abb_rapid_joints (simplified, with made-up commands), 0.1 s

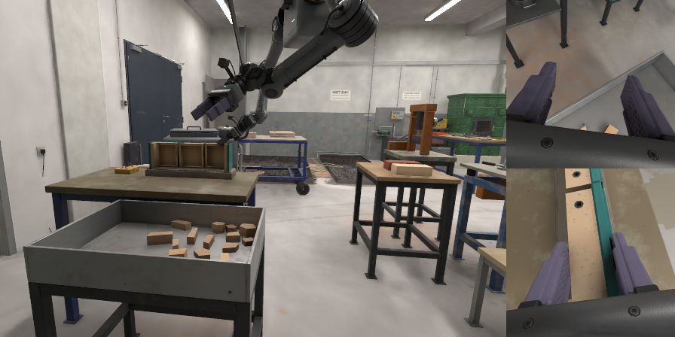R joints 15 58 -93 83 49 -31 -99, 370 -443 981, 78 -21 -59, -25 -97 0, 44. L joints -2 53 -52 112 61 -59 -136, 432 409 1141, 67 47 -57, 58 -82 0, 68. Torso joints 759. Base. Camera 400 1240 1141, -13 -97 -18, -99 13 1
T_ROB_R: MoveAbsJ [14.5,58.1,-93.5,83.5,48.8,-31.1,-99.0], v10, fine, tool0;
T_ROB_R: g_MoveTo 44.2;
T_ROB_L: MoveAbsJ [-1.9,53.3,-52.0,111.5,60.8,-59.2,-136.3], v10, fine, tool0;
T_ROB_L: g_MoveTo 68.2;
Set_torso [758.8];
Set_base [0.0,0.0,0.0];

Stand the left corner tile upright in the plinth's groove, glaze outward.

T_ROB_R: MoveAbsJ [14.3,57.6,-93.4,82.6,48.8,-30.8,-98.7], v40, fine, tool0;
T_ROB_R: g_MoveTo 34.2;
T_ROB_L: MoveAbsJ [-1.9,53.2,-52.1,111.4,60.7,-59.1,-136.2], v10, fine, tool0;
Set_base [0.1,0.0,0.0];
